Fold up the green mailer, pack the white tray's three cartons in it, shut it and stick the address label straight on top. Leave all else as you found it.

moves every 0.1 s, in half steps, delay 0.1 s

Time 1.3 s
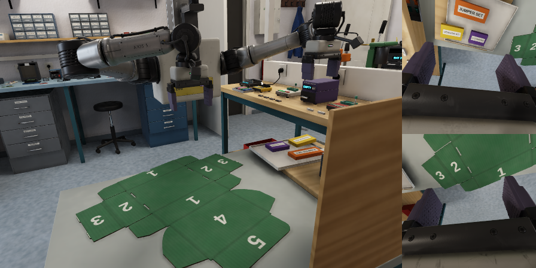C520 R491546425500600500408500462094e411510439 L595535457500600500408500462094e618501534

hold
R500496500 L500496500
R500484500e500484500 L500484500e500484500
R500468500e500468500 L500468500e500468500
R501456498e500458500 L501454498e500456500
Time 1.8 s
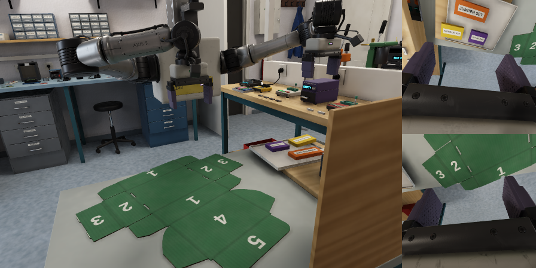C520 R491543425500600500408500462094e411509439 L595532457500600500408500462094e618499534

R501448498e502452501 L501448498e498452499
R500448500e502452501 L500448500e498454499
R499456502e500458500 L499456502e500458500
R500462500e500460500 L500462500e500460500
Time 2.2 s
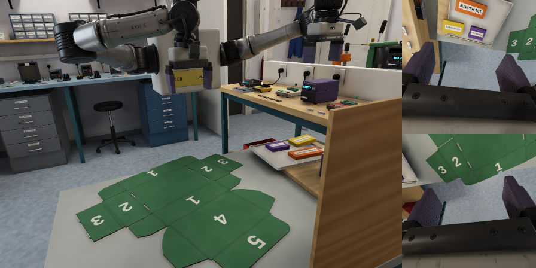C520 R491533425500600500408500462094e412499439 L595521457500600500408500462094e618490534

R500462500e500460500 L500464500e500462500
R500462500e500462500 L500462500e500462500
R500460500e500462500 L500460500e500462500
R500464500e500462500 L500464500e500462500
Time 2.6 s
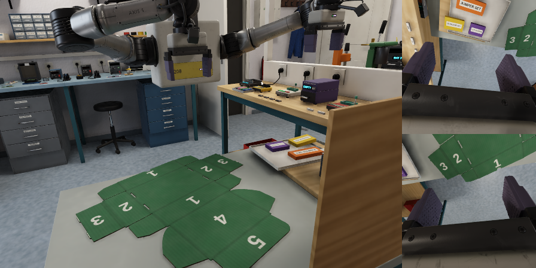C520 R491523425500600500408500462094e412489439 L595512457500600500408500462094e618479534

R500468500e500464500 L500470500e502464501
R500478500e499472497 L500480500e502470501
R500492500 L500492500
hold
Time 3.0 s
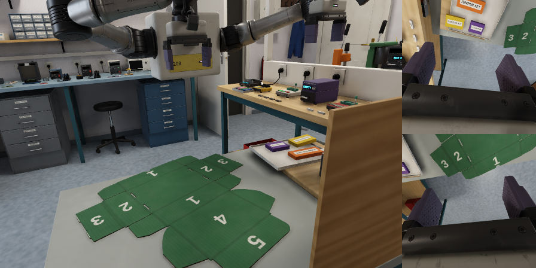C520 R491518425500600500408500462094e411483439 L595507456500600500408500462094e618474534

hold
hold
hold
B500500497
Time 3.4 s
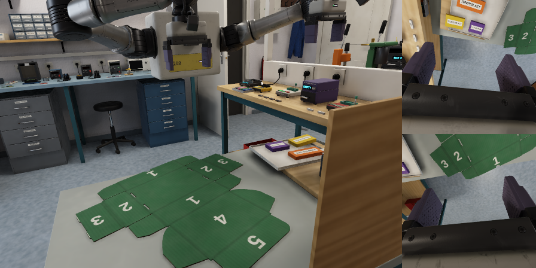C520 R491519425500600500408500462094e411483439 L595507457500600500408500462094e618473534

B500500487
B500500471
B500500455
B500500442
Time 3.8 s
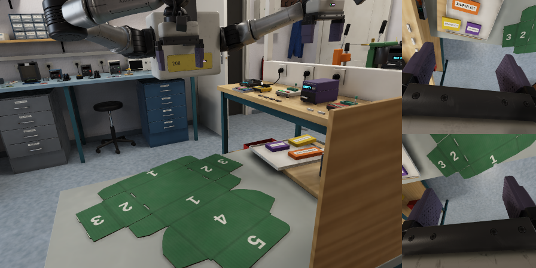C520 R484519425500600500406500467094e407483441 L589507450500600500406500467094e617473529

B500500434
B500500432
B500500434
B500500441
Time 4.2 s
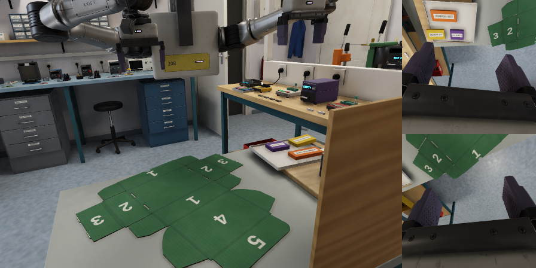C520 R454519427500600500401500488094e380483462 L562507429500600500401500488094e605473497

B500500452
B500500468
B500500485
hold
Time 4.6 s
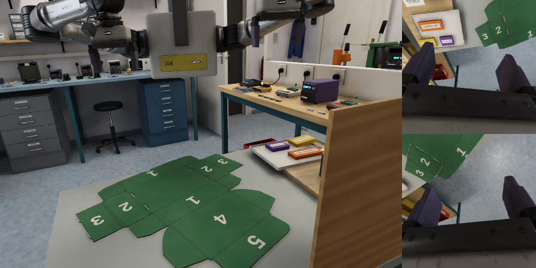C520 R440519430500600500400500499094e371483472 L548507421500600500400500499094e598473485

hold
hold
hold
R500512496500496500460 L490514505500496500460
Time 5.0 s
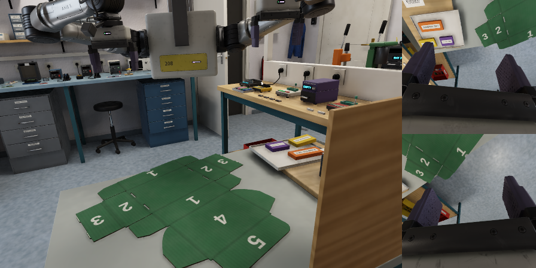C520 R440519430500600500400500499094e371483473 L548507421500600500400500498094e598473485

R499530492500492500460 L479530511500492500460
R497556486500486500460 L461556522500488500460
R497574482500480500500 L446578531500484500500
R497588478500478500460 L438592536500480500460
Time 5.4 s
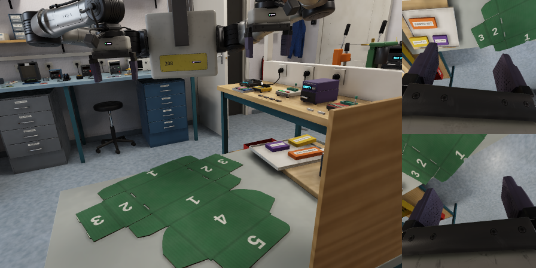C520 R440527428500600500400500491086e371487472 L542516425500600500400500491080e598476484

R496592476500476500460 L434594536500478500460e487526481
R496592476500474500460 L434594536500478500460e481524477
R494590476498476500460 L434594536500478502460e476530473
R494592476498476500460 L432596538500478502460e470536470
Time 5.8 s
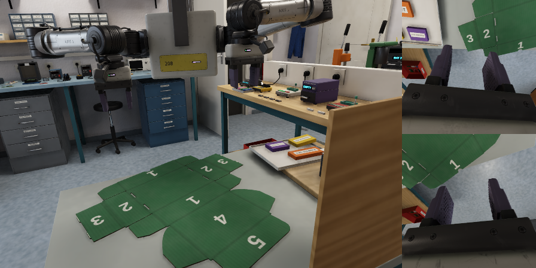C520 R439547423500600500404500473050e372497470 L528536432501600500403501475044e595481480

R494592476500476500460e514540493 L434596538500478502461e468538470
R496594476500476500463e516540493 L434596538500478500500
R498590476500476500500e516542495 L434594536500478500500
R496592476500474500500e522544493 L432594536500478500500
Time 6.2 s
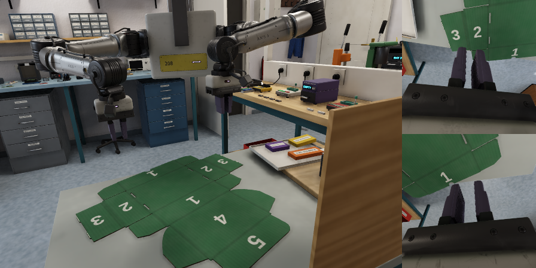C520 R438567418500600500410500456014e375506468 L514557441500600500408500460008e588490473

R496592476498474500500 L434594538500476502500
R496588476498476500500 L434594538500478502500
R497584480500480500500 L434596538500478500500
R497574484500484500500 L436592534500478500500
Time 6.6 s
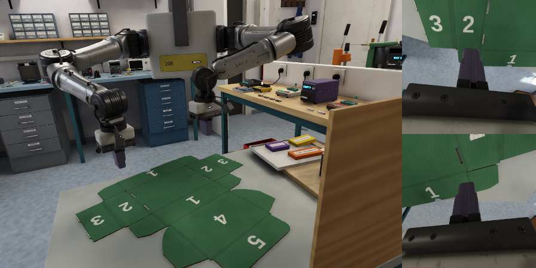C520 R438586413500600500420500440000e380516467 L500578449500600500416500445000e576501466

R497564488498488500500 L442588532500480502500e443560486
R500552494 L457578525500486500500
R500544498500498500500 L475566516498492500500
R500538500 L488556505
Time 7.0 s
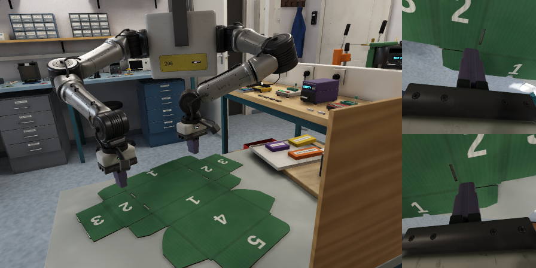C520 R437601411500600500425500434000e385525467 L488597455500600500424500434000e562517462

R500536498 L498550500
R502536500e512516501 L500544500
R500532500e512512499 L500542500
R500524500 L500532500
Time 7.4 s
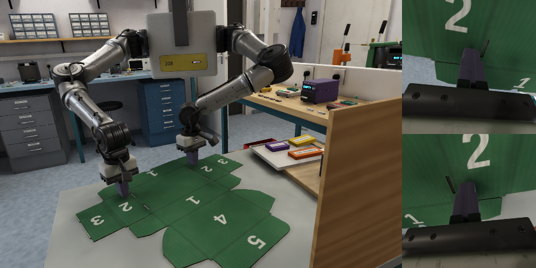C520 R437608411500600500425500434000e388529467 L488608455500600500425500434000e560524463

R500516500 L500520500
R500514500 L500512500
hold
L500512500500500500500
hold
R500514502 L502512500
R501512510500506500500 L510512499500506500500
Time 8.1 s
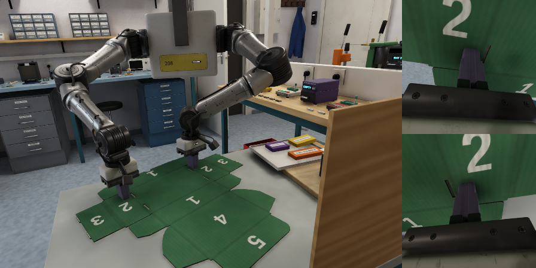C520 R437609411500600500425500434000e388529467 L488609455500600500425500434000e560525464

R499512520500512500500 L518512499500512500500
R500512538500520500500 L534512496500520500500e520490503
R503512554500526500500 L546512497500524500500
R508512560502528500500 L550512497500526498500
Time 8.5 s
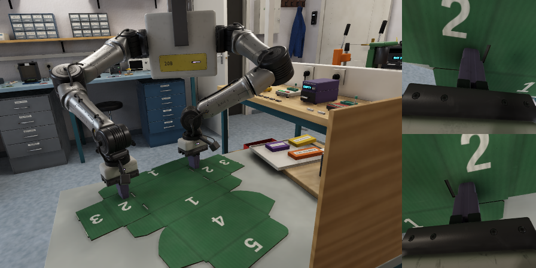C520 R437609414500600499418499443000e384529469 L491609454499600500418499443000e563523464

R510512561502528500500 L550512497500528498500
R512512559502528500500 L548512495500530498500
R512512559502528498500e479502511 L548512493500528498500
R514512559502528498500 L546512491500528498500
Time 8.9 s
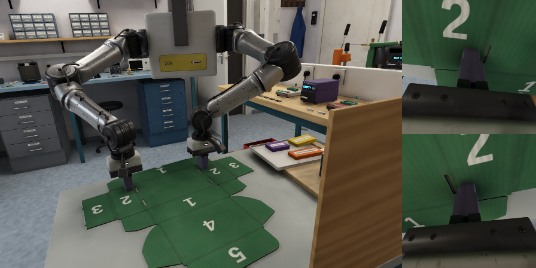C520 R438609423500600499409499458000e380530471 L498609452499600499409499458000e568521465

R516512559502528500500 L543512489500528498500
R520512561502528500500 L541512489500528498500
R520512559502528500500 L541512489500530498500e514488503
R522512559502528500500 L541512487500530498500
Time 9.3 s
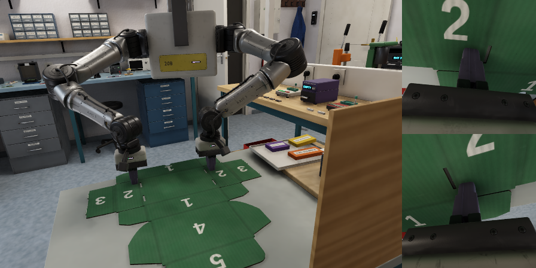C520 R441609435500600499402500480000e376531473 L506609449499600500402499480000e573517466

R524512559502528500500 L539512485500528496500
R526512558500528500500 L537512484500528498500
R528512556500528500500 L533512484500528498500
R525512549502522500500 L529512488500522498500
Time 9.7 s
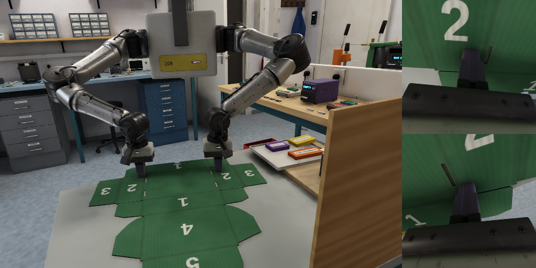C520 R444609443500600499400500498000e375533475 L511609446499600500400499498000e575516467

R519512539502516500500 L522512493500516498500
R512512525 L516512497
hold
hold
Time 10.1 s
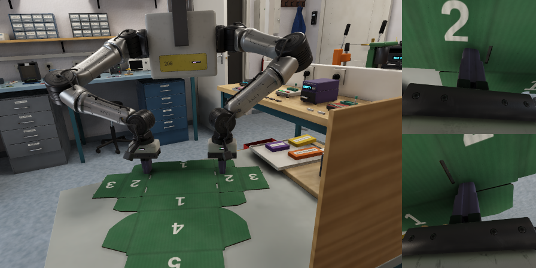C520 R448609449500600499401500510000e376535475 L514609443499600500401499510000e577515467

R505506512502494500500 L508504503500494498500
R499498512502486500500e496490498 L512498505500486498500
R475490516500482500500e474478508 L525490522500482500500
R445484516500484500500e449470521 L539482540500484500500
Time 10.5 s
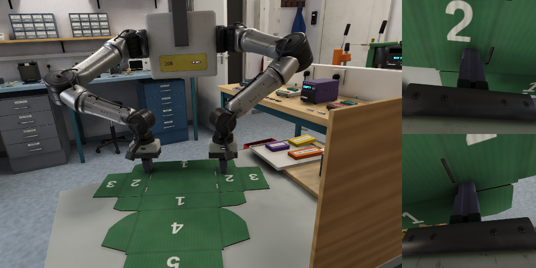C520 R448609450500600500400500505000e375534475 L515609444500600500400500506000e577515468

R417486519 L554486557500490500500
R407494524 L560496564
R429508523 L547508553e557518540
R463518512 L526518528
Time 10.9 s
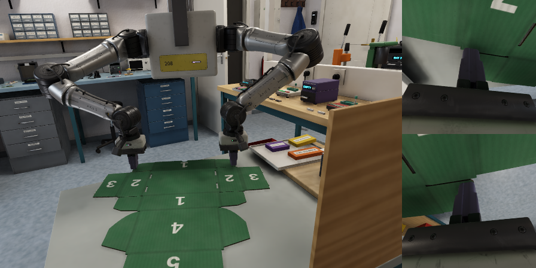C520 R430606455500600500400500498000e360528485 L527606456500600500400500498000e592514476

R486518501 L511518509
R498512496 L502512498
R508508499 L492508499
R514504501 L486504501
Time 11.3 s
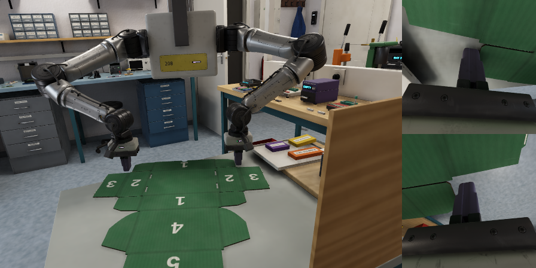C520 R427609456500600500400500498000e359530485 L529609458500600500400500498000e593516477

R512500501 L486502501
R506498500 L490500501
R502494500 L492496501
R502488500500498498500 L492490501
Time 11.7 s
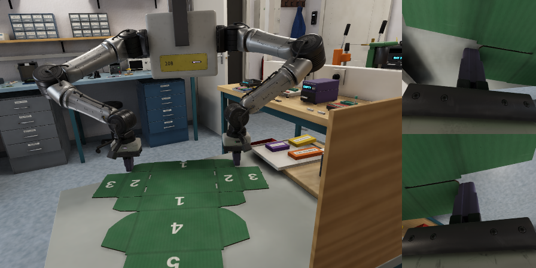C520 R429609456499600500400499498000e360530485 L528609458500600500400500498000e592517476

R506480500 L492480499
R508476499 L492474499
R512472499 L490470499
R514468501 L486470499
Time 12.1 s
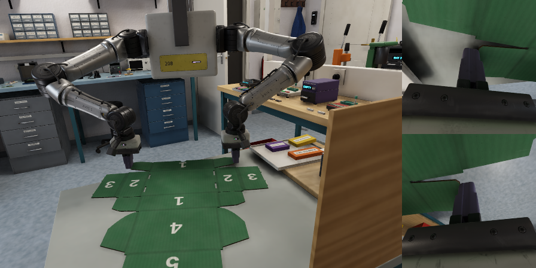C520 R430606456500600500400500498000e360528485 L527606458501600500400501498000e592515476

R516470501 L484470499
R514476501 L484474499
R502484500 L498482500
R486494501e488488507 L514496501
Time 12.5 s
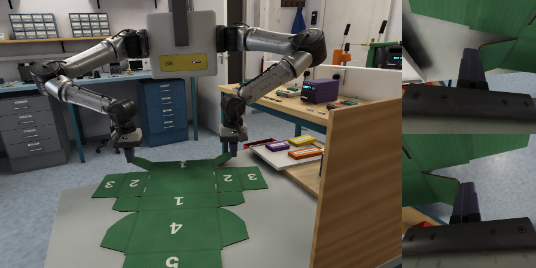C520 R432599456500600500400500498000e360526484 L524599458500600500400500498000e593511476

R476516500e487496511 L524518500
R478538499e493510510 L524538500e506514508
R486550501e502522506 L512548501e496522500
R500546500e510522499 L500546500e488526495
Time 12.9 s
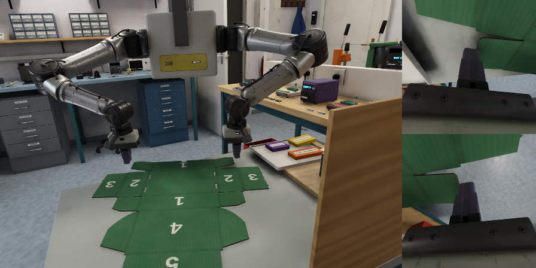C520 R428604456500600500400500498000e358527486 L529604458500600500400500498000e594514477

R508530499 L490530501
R514508499 L488508499
R512488499 L488488499
R510474499 L490474499
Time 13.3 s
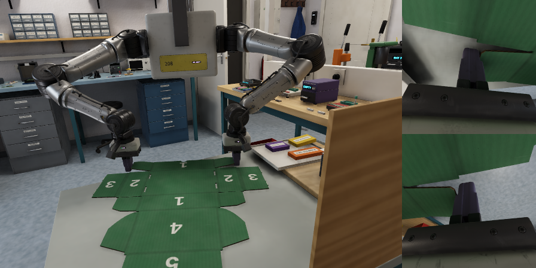C520 R430609456500600500400500498000e360529484 L527609458500600500400500498000e592516476

R512466501 L486466499
R518462501 L482464499
R524462500500500500500 L476462500
R528466500 L472464498
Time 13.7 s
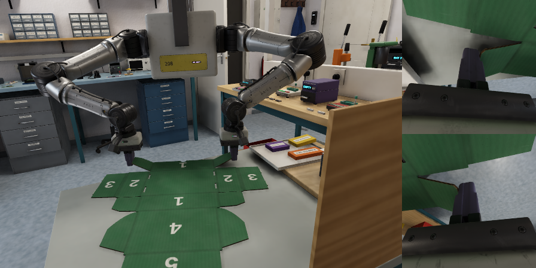C520 R432603456500600500400500498000e360527483 L525603458500600500400500498000e592514476

R536472502 L464470498e475484482
R542480501 L458480499e469488478
R546490501 L452492499
R550500501 L450500499
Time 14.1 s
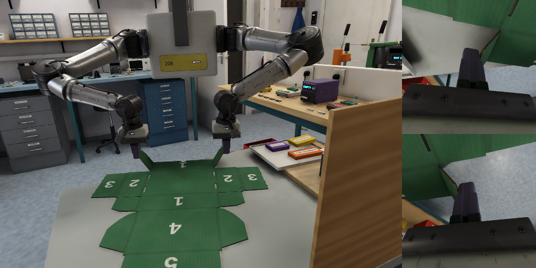C520 R440596456500600500400500498000e366527478 L516597458500600500400500498000e585511471

R548504501e540506473 L452502501
R544508501 L456508501
R542514501 L458514501
R542522501 L460522501
